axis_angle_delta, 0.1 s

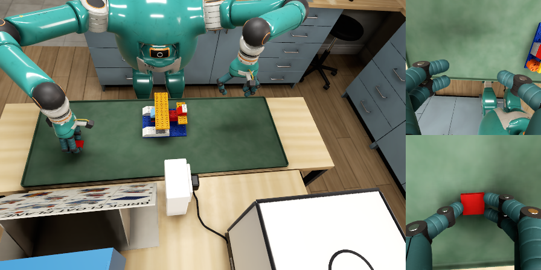R 555 -297 23, 0 -1 -100, 100 -8 0, 26, tips 0 -22 146, 12 21 147, -12 22 147. L 480 243 167, 0 0 -100, -1 -100 0, 59, tips 0 39 137, 12 -37 138, -12 -37 139. Base. Camera 1027 -29 778, -52 18 -83, 15 98 12

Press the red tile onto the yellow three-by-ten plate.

right position: -0.1 -0.1 0.0; rotation: 0.00 0.00 1.00 0.5; gripper: 2.0; thumb: 0.0 0.4 0.0; index: 0.0 -0.5 0.0; middle: 0.0 -0.4 0.0
left rotation: 0.92 0.13 0.37 0.1; gripper: 6.0; thumb: 0.0 0.0 0.0; index: 0.0 0.0 0.0; middle: 0.0 0.0 0.0
base: 0.0 0.0 0.0
